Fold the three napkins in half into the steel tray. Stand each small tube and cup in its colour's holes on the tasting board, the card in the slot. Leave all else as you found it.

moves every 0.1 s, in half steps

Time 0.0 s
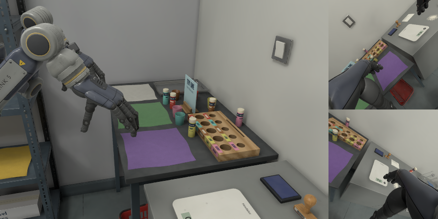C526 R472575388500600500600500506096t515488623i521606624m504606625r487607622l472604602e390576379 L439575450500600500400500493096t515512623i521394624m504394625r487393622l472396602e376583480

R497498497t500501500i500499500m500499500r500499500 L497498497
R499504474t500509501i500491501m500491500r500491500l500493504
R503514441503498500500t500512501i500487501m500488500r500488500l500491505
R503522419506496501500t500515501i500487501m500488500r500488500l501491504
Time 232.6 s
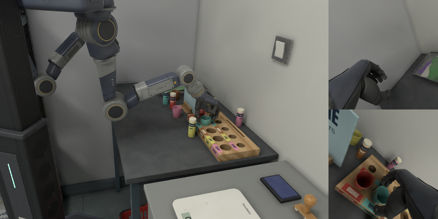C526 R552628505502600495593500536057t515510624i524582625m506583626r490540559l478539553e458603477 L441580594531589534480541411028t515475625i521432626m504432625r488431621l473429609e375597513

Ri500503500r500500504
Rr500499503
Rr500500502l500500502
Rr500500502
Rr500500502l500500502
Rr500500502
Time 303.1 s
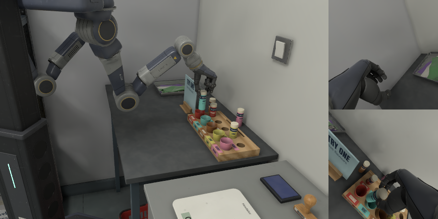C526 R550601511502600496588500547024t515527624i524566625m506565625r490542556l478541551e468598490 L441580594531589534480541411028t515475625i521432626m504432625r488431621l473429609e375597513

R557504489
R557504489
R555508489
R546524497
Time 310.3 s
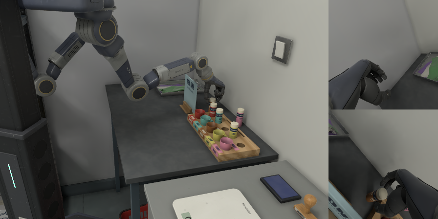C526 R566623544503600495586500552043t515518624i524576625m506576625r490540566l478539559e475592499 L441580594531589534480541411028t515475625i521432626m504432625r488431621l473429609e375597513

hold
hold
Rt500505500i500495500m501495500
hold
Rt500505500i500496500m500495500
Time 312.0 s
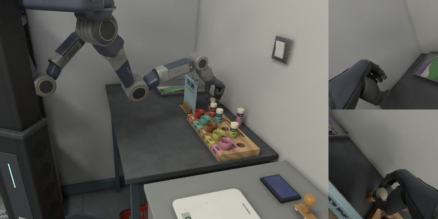C526 R566623544503600495586500552025t515526624i524567625m506566625r491540561l479539555e475592499 L441580594531589534480541411028t515475625i521432626m504432625r488431621l473429609e375597513

Rr500500497l500501498
hold
R498484498i499496499m500495498r500501497l500501498
R498462500
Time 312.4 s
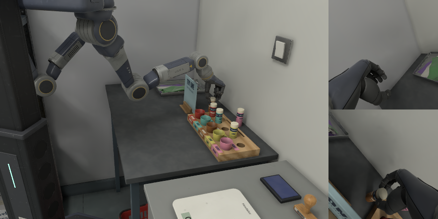C526 R566621544503600496586500552025t515526624i523566625m506565625r491541558l479540553e475592499 L441580594531589534480541411028t515475625i521432626m504432625r488431621l473429609e375597513

R498442498t500508498r499501498
R497434494l500501499
R499428492r499501499
R501428492l500501499
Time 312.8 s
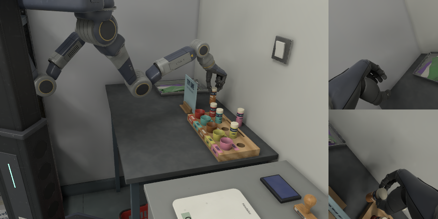C526 R566607543503600496586500552024t515526624i523566625m506565625r490542557l478541551e478589502 L441580594531589534480541411028t515475625i521432626m504432625r488431621l473429609e375597513

R504438481t500509498r500501499
R506452463r500501499
R508460451
R510462448i500496499
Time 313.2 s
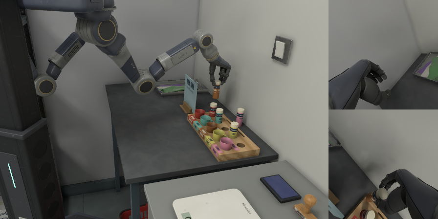C526 R568597535503600496586500552024t515526624i523566625m506565625r490542556l478542551e482586503 L441580594531589534480541411028t515475625i521432626m504432625r488431621l473429609e375597513

R509472441500502500500
R508486429e509502491
R506496417500504500500
R508498414500506500500
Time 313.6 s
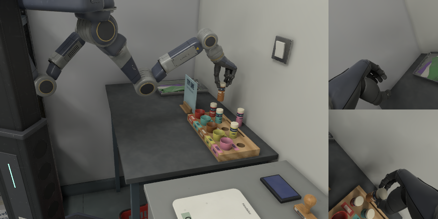C526 R570594519503600496587500550024t515526624i524566625m506565625r490543556l478542551e485587500 L441580594531589534480541411028t515475625i521432626m504432625r488431621l473429609e375597513

R508498414
R508498414500504500500
R505502425500504500500
R501510441
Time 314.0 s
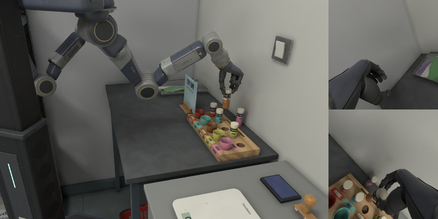C526 R572595503503600496588500547024t515526624i524566625m506565625r490543556l478542551e487588495 L441580594531589534480541411028t515475625i521432626m504432625r488431621l473429609e375597513

R496516452
R497518454
R498522464
R498528480
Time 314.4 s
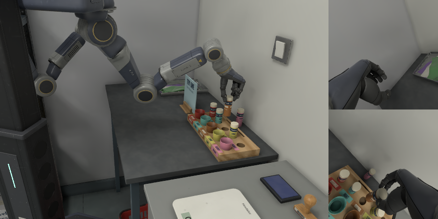C526 R572600494503600496588500547024t515526624i524566625m506565625r490543556l478542551e486590492 L441580594531589534480541411028t515475625i521432626m504432625r488431621l473429609e375597513

R497534492
R498536496
R496534498
R496530498
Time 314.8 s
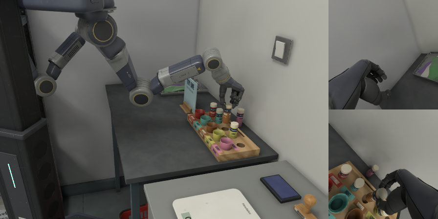C526 R572608494503600495588500547024t515526624i524566625m506565625r490543556l478542551e483593490 L441580594531589534480541411028t515475625i521432626m504432625r488431621l473429609e375597513

R498528498
R498528498
R498522498
R498510498
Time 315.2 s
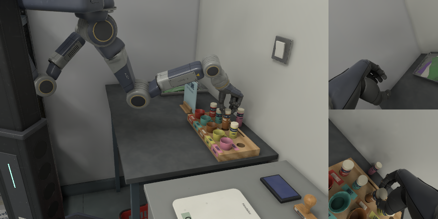C526 R572614494503600495588500547024t515526624i524566625m506565625r490543556l478542551e480595488 L441580594531589534480541411028t515475625i521432626m504432625r488431621l473429609e375597513

hold
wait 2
R498500498
R500502498
R500504498
